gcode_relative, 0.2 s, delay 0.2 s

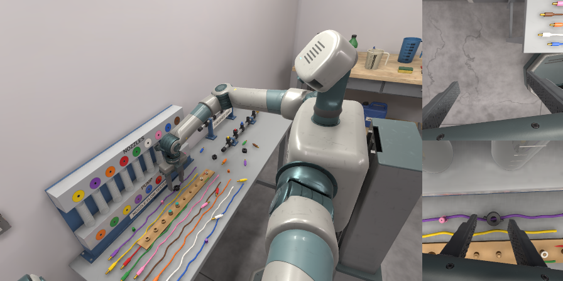R 642 -67 40, 13 -5 -99, -32 -95 0, 59. L 397 602 261, 0 0 -100, 0 -100 0, 128. Base. Camera 76 613 876, 38 -73 -57, -91 -40 -9

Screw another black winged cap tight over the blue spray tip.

T1 G91 G1 X0.1 Y-1.5 Z0.0
